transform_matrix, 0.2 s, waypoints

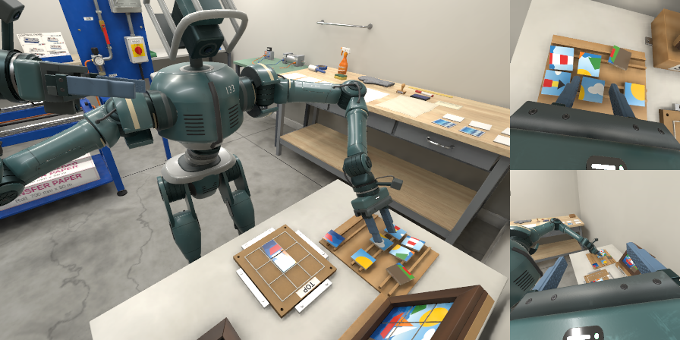R 358 -226 488, 31 94 -17, 94 -27 23, 110. L 580 300 53, 67 1 -75, 2 -100 1, 54. Base. Camera 786 -275 603, -69 44 -57, 54 84 1
right matrix: -0.170 0.937 0.306 0.358 0.225 -0.266 0.937 -0.226 0.959 0.228 -0.165 0.488; gripper: 0.110
left matrix: 0.745 0.020 0.667 0.580 0.019 -1.000 0.009 0.300 0.667 0.006 -0.745 0.053; gripper: 0.054
base: 0.000 0.000 0.000

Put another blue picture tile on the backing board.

left matrix: 0.757 0.029 0.653 0.580 0.021 -1.000 0.020 0.300 0.653 -0.001 -0.757 0.044
